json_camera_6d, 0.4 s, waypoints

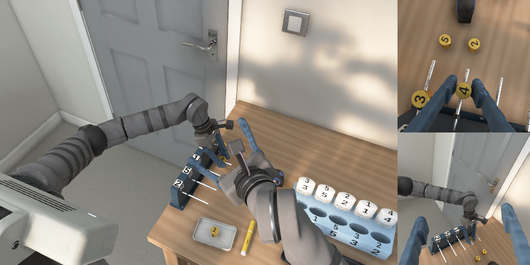R 45 26 757, -33 -43 84, 79 -62 -1, 124. L 88 100 1242, 43 72 55, -39 69 -60, 24. Camera 1822, -3 -67 -74
{"right": {"position": [0.045, 0.026, 0.757], "rotation": [-0.519, -0.659, -0.544, 0.788, -0.616, -0.005], "gripper": 0.124}, "left": {"position": [0.088, 0.100, 1.242], "rotation": [0.815, -0.040, -0.578, -0.393, 0.694, -0.603], "gripper": 0.024}}

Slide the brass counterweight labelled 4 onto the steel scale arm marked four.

{"right": {"position": [0.045, 0.026, 0.757], "rotation": [-0.519, -0.659, -0.544, 0.788, -0.616, -0.006], "gripper": 0.124}, "left": {"position": [0.063, 0.091, 1.252], "rotation": [0.815, -0.038, -0.578, -0.399, 0.687, -0.608], "gripper": 0.000}}
